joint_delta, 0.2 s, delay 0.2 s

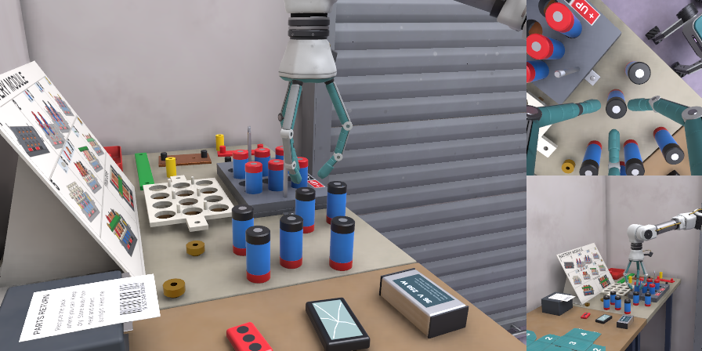R joints 124 40 -112 111 107 -80 -46, 583 -153 101, 0 -1 -100, -37 93 -1, 41, tips 0 -27 199, 23 13 199, -23 13 199. Torso joints 250. Base. Camera 739 512 320, -13 -94 -31, -99 13 -1

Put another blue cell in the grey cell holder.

R489501499504492509501499t500500500i500500500m500500500 B500500500
